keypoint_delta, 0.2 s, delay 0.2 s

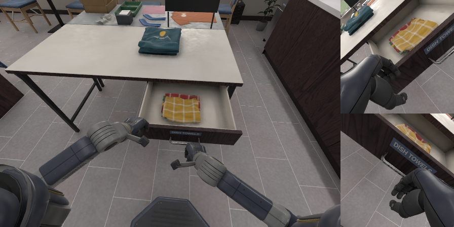R 81 639 239, -12 99 0, -2 0 100, 9, tips 15 33 124, 21 57 126, 4 57 125, -13 57 122, -28 60 110. L -118 547 307, 9 99 5, -28 7 -96, 40, tips 15 -19 124, 21 -75 125, 4 -75 125, -13 -75 122, -28 -77 110. Base. Head 5 52. Camera 1330, 0 79 62, 100 0 0

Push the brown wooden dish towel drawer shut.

R476533507497500509498500492t500506500i500494500m500494500r500494500l500494500 L500500500t500500500i500500500m500500500r500500500l500500500 B500500500
